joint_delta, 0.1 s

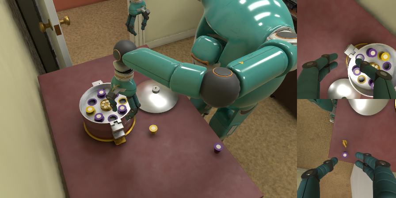R joints 95 104 -91 134 101 -75 26, 301 -341 990, 0 2 -100, 93 37 1, 42, tips 0 -30 146, 12 29 147, -12 29 147. L joints 100 46 -85 90 -91 84 16, 519 119 990, 16 13 -98, 65 -76 1, 43, tips 0 30 146, 12 -29 147, -12 -29 147. Torso joints 487. Base. Camera 620 661 1680, -23 -62 -75, -94 35 0

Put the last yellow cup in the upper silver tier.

R500501500500500501500501t500500500i500500500m500500500 L500499500500500500500501t500500500i500500500m500500500 B489499559
